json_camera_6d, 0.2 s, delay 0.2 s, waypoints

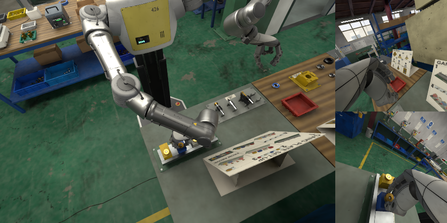R 66 166 810, 8 55 83, -100 3 8, 21, tips 15 31 134, 26 68 135, 7 69 135, -11 47 60. L 434 -208 714, 33 72 60, -94 24 23, 33, tips 15 -26 134, 26 -75 135, 7 -75 135, -11 -43 71. Base. Camera 880, -9 -54 -84
{"right": {"position": [0.066, 0.166, 0.810], "rotation": [-0.014, 0.836, -0.548, -0.996, 0.034, 0.078], "gripper": 0.021, "thumb": [0.015, 0.031, 0.134], "index": [0.026, 0.068, 0.135], "middle": [0.007, 0.069, 0.135], "ring": [-0.011, 0.047, 0.060]}, "left": {"position": [0.434, -0.208, 0.714], "rotation": [-0.025, 0.648, -0.761, -0.943, 0.238, 0.233], "gripper": 0.033, "thumb": [0.015, -0.026, 0.134], "index": [0.026, -0.075, 0.135], "middle": [0.007, -0.075, 0.135], "ring": [-0.011, -0.043, 0.071]}, "base": [0.000, 0.000, 0.000]}

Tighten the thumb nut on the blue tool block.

{"right": {"position": [0.067, 0.165, 0.810], "rotation": [-0.778, 0.557, -0.290, -0.622, -0.624, 0.472], "gripper": 0.007, "thumb": [0.016, 0.047, 0.130], "index": [0.025, 0.059, 0.132], "middle": [0.007, 0.061, 0.132], "ring": [-0.011, 0.046, 0.061]}, "left": {"position": [0.434, -0.208, 0.714], "rotation": [-0.025, 0.648, -0.761, -0.943, 0.238, 0.234], "gripper": 0.033, "thumb": [0.014, -0.027, 0.134], "index": [0.026, -0.076, 0.135], "middle": [0.007, -0.075, 0.135], "ring": [-0.011, -0.044, 0.071]}, "base": [0.000, 0.000, 0.000]}
